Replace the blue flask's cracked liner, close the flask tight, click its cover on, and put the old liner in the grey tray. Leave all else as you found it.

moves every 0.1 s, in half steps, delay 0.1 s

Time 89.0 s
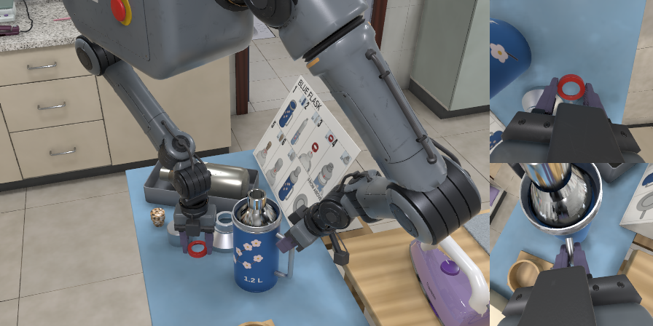C536 R518722473456582536563501577013e557619389 L466746495500600500400500505049e415633540

L499428502500464500500
L500428500500464500500
L500428500502464501500
L500428500501464503500
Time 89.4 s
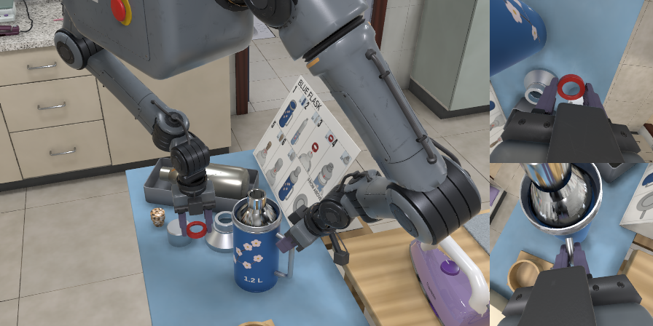C536 R518722473456582536563501577013e557619389 L466729495501600500403501478049e404630541

L503428499500464500500
L506428499500464500500
L509428497500464500500
L513430494500464500500
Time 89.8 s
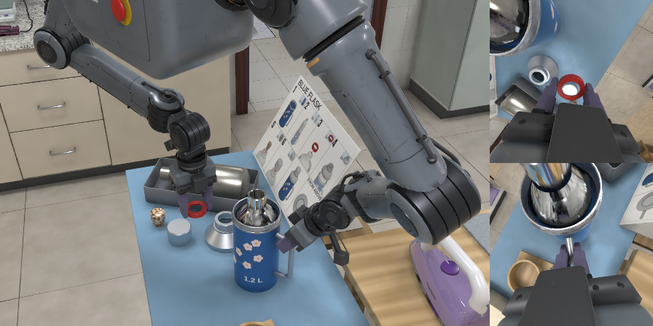C536 R518722473456582536563501577013e557619389 L467713495500600500412500452049e394628537

L520432494500464500500
L529434493500464500500
L538440489502466501500
L549448487502466501500
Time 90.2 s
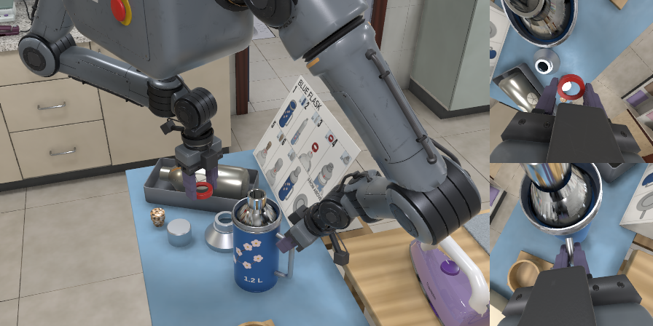C536 R518722473456582536563501577013e557619389 L472698493500600500428500430049e389628528

L559458486500464500500
L563468484500464500500
L566480483500466500500
L569490483500466500500
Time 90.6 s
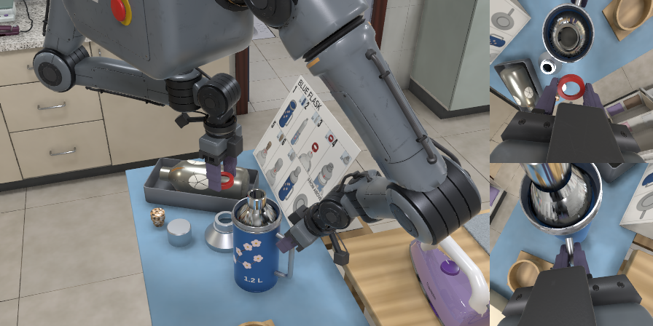C536 R518722473456582536563501577013e557619389 L485690490500600500450500414049e398633521

L570500481500466500500
L566506483500468500500
L551506488500474500500
L535506490498482499500
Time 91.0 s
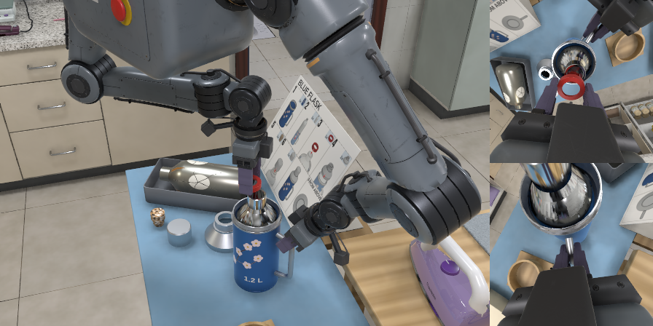C536 R518722473455582536563501577013e557619389 L499690486500600500473500404049e413638516

L518504495
L506502499500498500500
hold
hold
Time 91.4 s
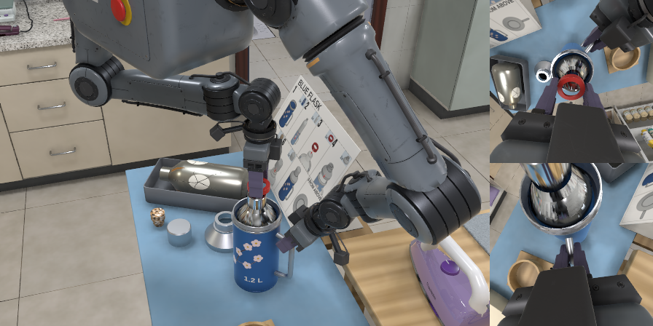C536 R518722473456582536563501577013e557619389 L503691486500600500479500402049e417639515

L497508498
L493518496
L493520496
L498518499
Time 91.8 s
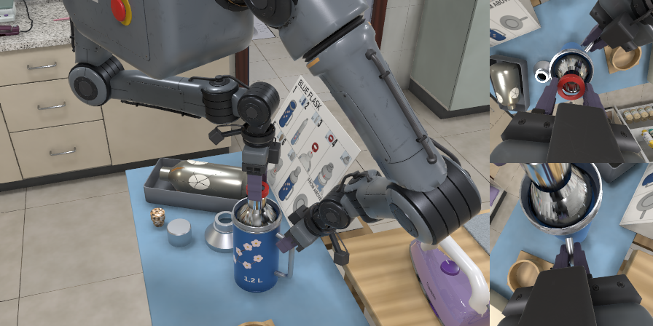C536 R518722473456582536563501577013e557619389 L502693485500600500478500402049e417639515

L500516500
L500514500
L500508500
hold
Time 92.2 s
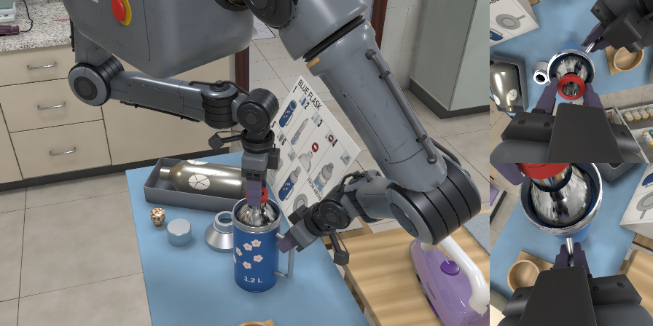C536 R518722473456582536563501577013e557619389 L502696485500600500478500402049e417639515

hold
L500502500500500500515
hold
hold
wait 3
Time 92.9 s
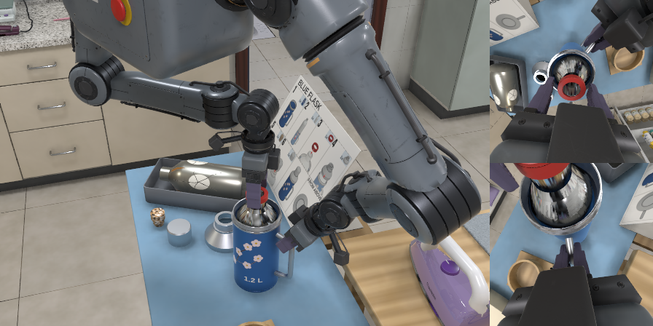C536 R518722473456582536563501577013e557619389 L502696485500600500478500402064e417639515

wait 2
L500476500500492500500
L499452502500486500512
L491448513500482500500
L481456528500478500500
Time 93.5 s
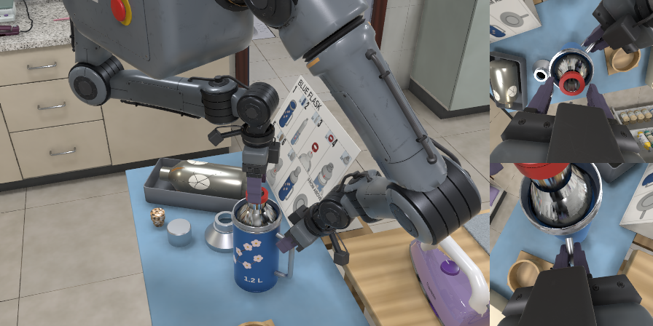C536 R518722473456582536563501577013e557619389 L502691485500600500484500401064e417639515

L469472554500472500500
L457492577500468500500
L448512586500466500500
L451528585500464500500
